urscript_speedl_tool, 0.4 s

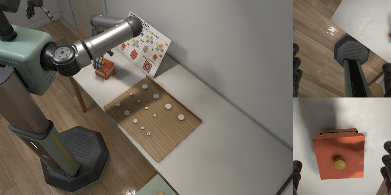R -273 1112 1078, 0 100 0, -54 0 -84, 126, tips 0 -75 144, 23 72 147, 0 72 147, -23 72 146. L -626 856 1192, 0 100 0, 95 0 -31, 126, tips 0 76 145, 23 -74 147, 0 -74 147, -23 -74 147. Base. Camera 1252, 1 82 58, 100 -1 0

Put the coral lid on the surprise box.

speedl(in_tool([0.020, 0.050, -0.128, 0.00, 0.00, 0.00]), a=5) # right
rq_move(0) # right
set_thumb([0.000, 0.000, 0.000]) # right
set_index([0.000, 0.000, 0.000]) # right
set_middle([0.000, 0.000, 0.000]) # right
set_ring([0.000, 0.000, 0.000]) # right
speedl(in_tool([-0.001, 0.000, 0.000, 0.00, 0.00, 0.00]), a=5) # left
rq_move(0) # left
set_thumb([0.000, 0.000, 0.000]) # left
set_index([0.000, 0.000, 0.000]) # left
set_middle([0.000, 0.000, 0.000]) # left
set_ring([0.000, 0.000, 0.000]) # left
set_base([0.000, 0.000, 0.000])
